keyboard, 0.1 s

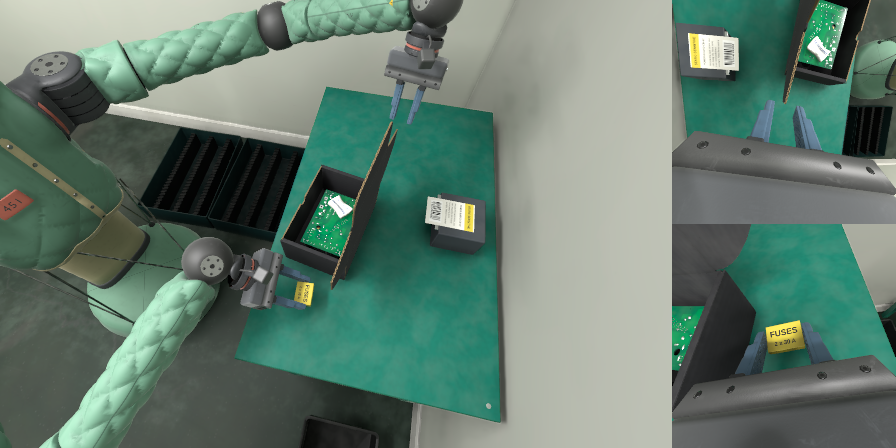R -68 675 189, 77 63 -10, -12 0 -99, 49. L 149 489 525, -13 93 -34, -93 0 38, 28. Base. Camera 733, 1 88 47, 100 -1 0

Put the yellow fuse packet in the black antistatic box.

R> r6 x1
